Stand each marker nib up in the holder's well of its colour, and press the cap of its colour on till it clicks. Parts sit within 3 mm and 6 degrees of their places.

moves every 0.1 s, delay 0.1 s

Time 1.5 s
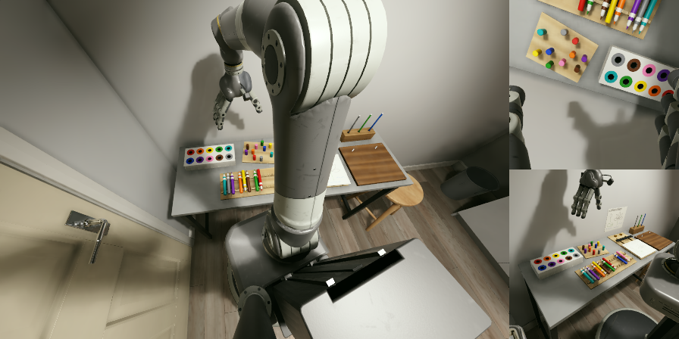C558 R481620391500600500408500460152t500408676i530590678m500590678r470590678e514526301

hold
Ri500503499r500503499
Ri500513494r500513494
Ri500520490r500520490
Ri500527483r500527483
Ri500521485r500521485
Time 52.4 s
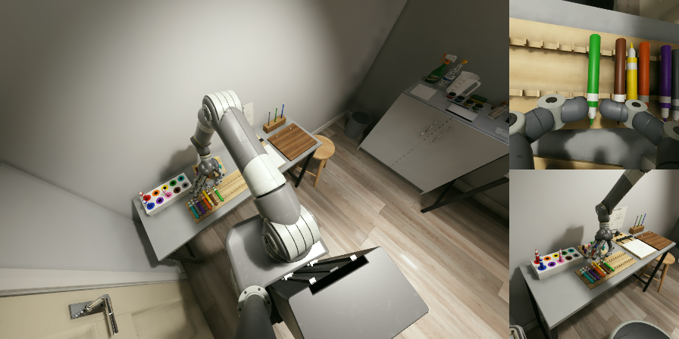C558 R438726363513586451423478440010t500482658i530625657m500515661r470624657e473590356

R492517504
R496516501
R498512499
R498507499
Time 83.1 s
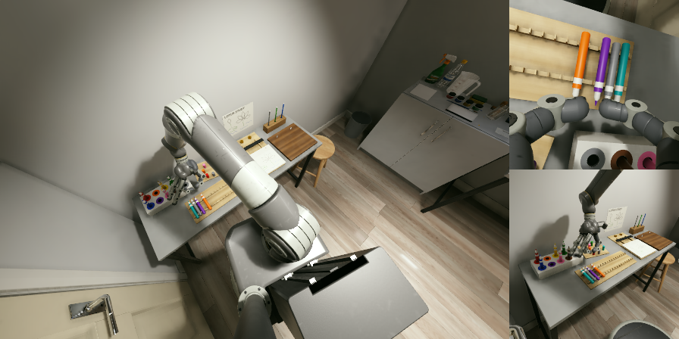C558 R419716350515588454428478434009t500482658i530625657m500515660r470625657e457581339

R511521498498505499500
R506513499499503499500
R503506500
R501502500
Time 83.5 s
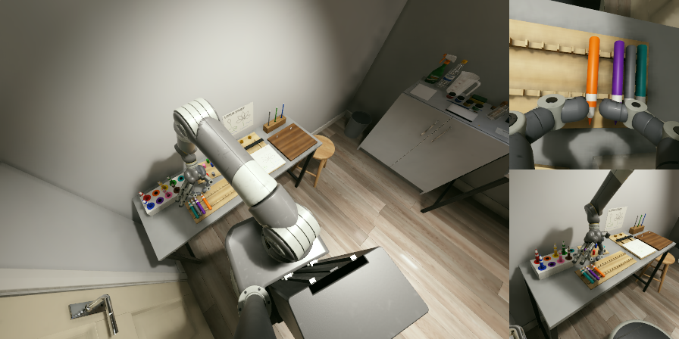C558 R424724349513586451423477440009t500482658i530625657m500515660r470625657e458586342

hold
hold
hold
R495507504
R490514507
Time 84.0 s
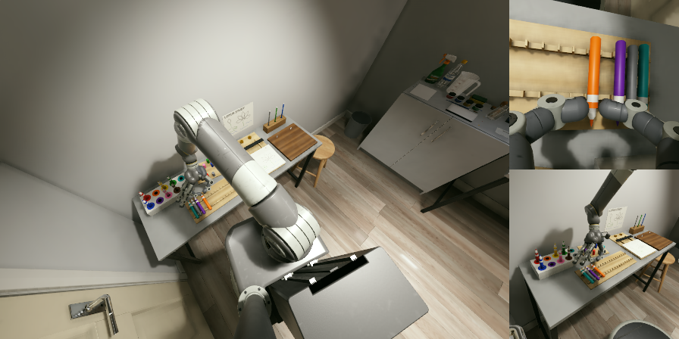C558 R423725349513586451423477440009t500482658i530625657m500515660r470625657e457587343

R490517506
R492517504
R496515501
R498511499
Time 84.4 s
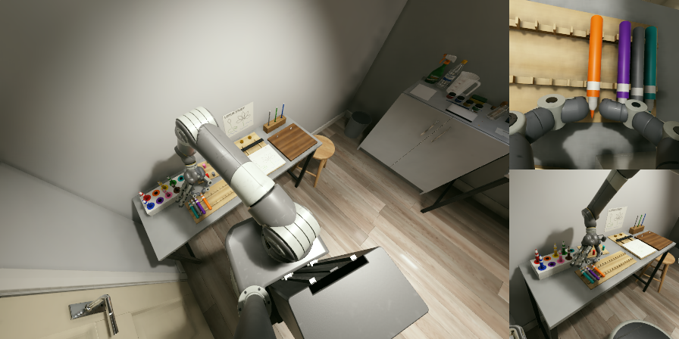C558 R419732352513586451423477440009t500482658i530625657m500515660r470625657e455596344

R499506498
hold
R500500500
Rt500505500m500496500
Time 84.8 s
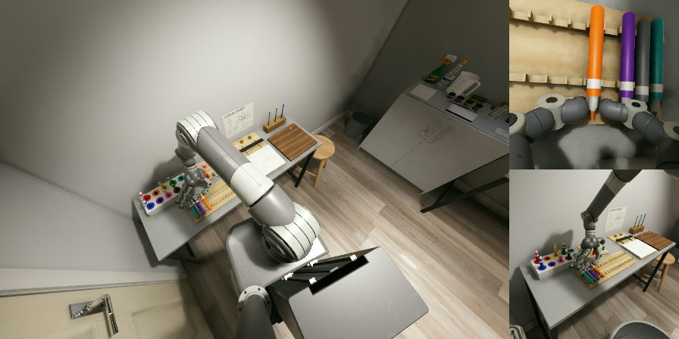C558 R419734351513586451423477440009t500482658i530625657m500515660r470625657e455597344

Rm500495500
Rt500505500m500495500
Rt500500499m500499499
Rt500502498i500496503m500496497r500496504
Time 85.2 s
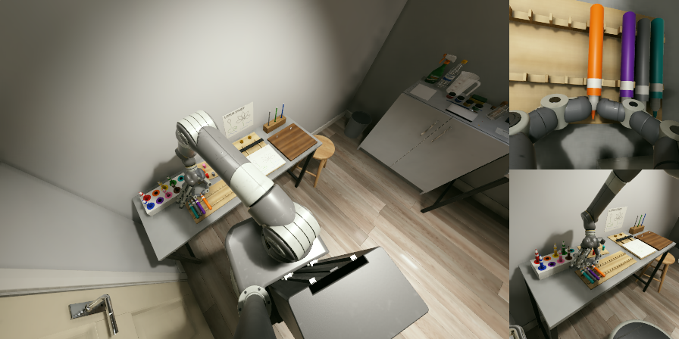C558 R419734351513586451423477440004t500485659i530625657m500513661r470625657e455597344

Ri500493506r500493506
R500499500t500503498i500493506m500495498r500493506
R501492501i500492506r500492506
R503483501502501500500i500492506m500496498r500492506e501481494
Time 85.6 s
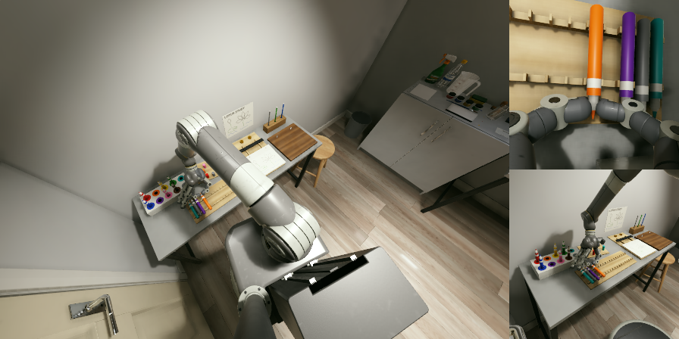C558 R419733351513586451423477440003t500485658i530617664m500512660r470617663e455596344

R506471500507502502500i500492506r500493505e504460487
R508464497511502503500i500492505r500493504e509445480
R510463494513502504500e511443474
R511468492514502504500i500497501r500495503e511447470
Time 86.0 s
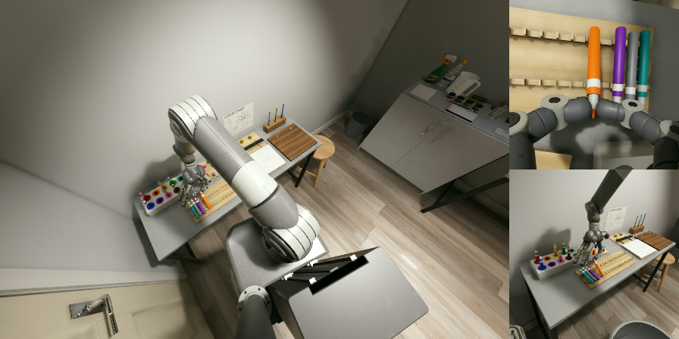C558 R422719351508593464422483439003t500485658i530607670m500512660r470608669e458574336

R510474489514502503500i500497501r500496502
R509480486512501502500
R507487488508501502500
R505493492505501501500
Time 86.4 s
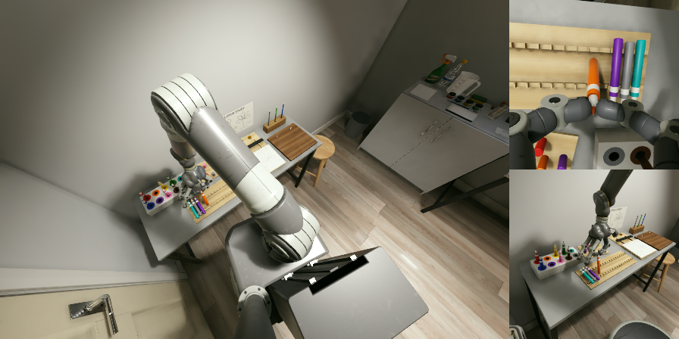C558 R426710346502598481421490439003t500485658i530604671m500512660r470604671e462558324

R503497496502500500500
hold
hold
hold
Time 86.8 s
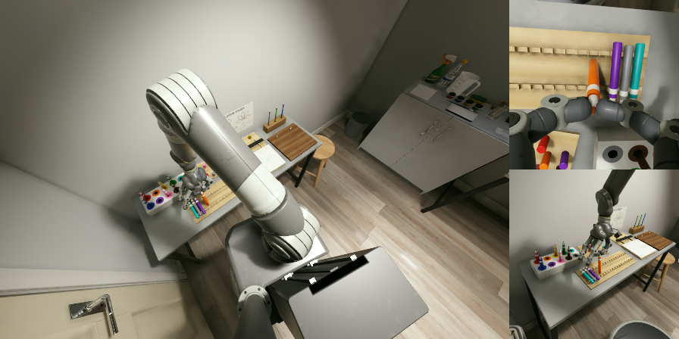C558 R427709345502599483421491439003t500485658i530604671m500512660r470604671e463556322

R499489500t500503498m500495497
R496477501500499500500t500505497i500498502m500492496r500497502
R485467501501496501500i500495503m500491495r500495503
R474462502502493502500t500506497i500493504r500494504
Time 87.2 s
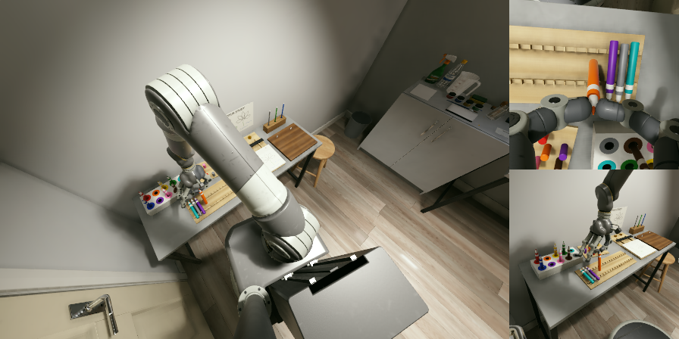C558 R424701345502599484423491437003t500485658i530602673m500512660r470601673e465552318

R464462503503490503500i500494503r500494503
R460464503504489504500i500496502
R458467504504489504500
R457469504504488504500e494499489
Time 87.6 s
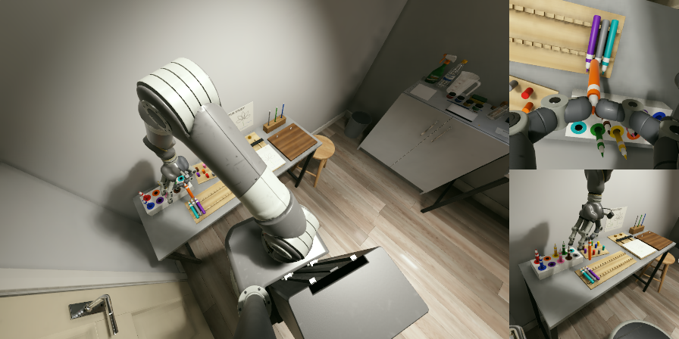C558 R407684347498599489435491425003t500485658i530596676m500512660r470595676e466548313

R455472504504488504500
R453474504504487504500
R452478505505487505500
R451483506505487506500
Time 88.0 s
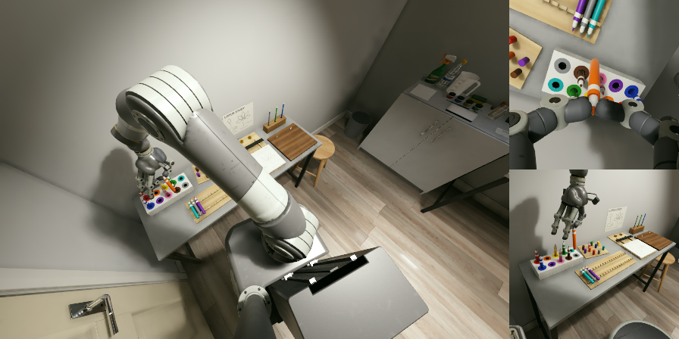C558 R386673349494600495452493413003t500485658i530596676m500512660r470595676e462550310

R451498504504487505500
R453514504504487505500
R459530504504489505500
R467539504504491504500
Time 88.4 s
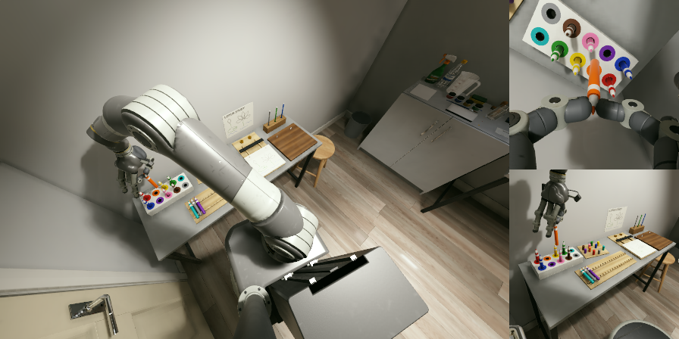C558 R366677351488599499470496405003t500485658i530596676m500512660r470595676e452562313

R475542503503493504500
R481540502502495503500e483528503
R489528501502497502500
R495516500501498502500
